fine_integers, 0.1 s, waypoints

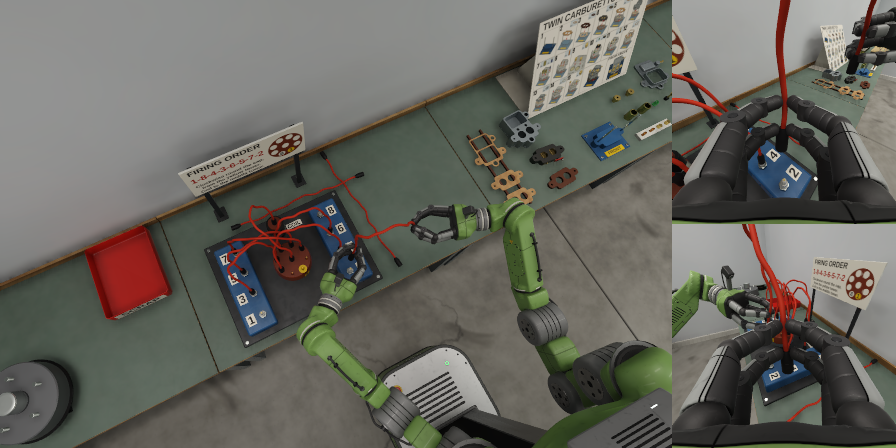R 587 -16 333, 39 91 -17, 92 -39 0, 2, tips 18 -9 147, 18 9 148, -18 14 146, -18 -8 146. L 610 159 274, 62 -75 -21, -77 -64 1, 3, tips 19 10 148, 18 -9 148, -18 -12 146, -18 10 146. Base. Camera 387 358 1354, 28 -17 -95, -45 -89 3
58684,-1570,33326,-16476,-10944,-13892,193,1813,-867,14719,1842,926,14775,-1842,1384,14619,-1842,-801,14618,61000,15922,27365,19036,-8875,15302,300,1882,1001,14759,1842,-899,14831,-1842,-1205,14611,-1842,958,14599,0,0,0

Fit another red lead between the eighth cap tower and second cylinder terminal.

57950,4667,26884,-15478,-11801,-13038,0,1810,1603,13327,1842,-2570,12580,-1842,-1720,12920,-1842,2335,12733,60275,22524,27696,20132,-7270,16506,0,1883,-1574,13368,1842,2807,12432,-1842,1876,12830,-1842,-2116,12714,8,-33,1
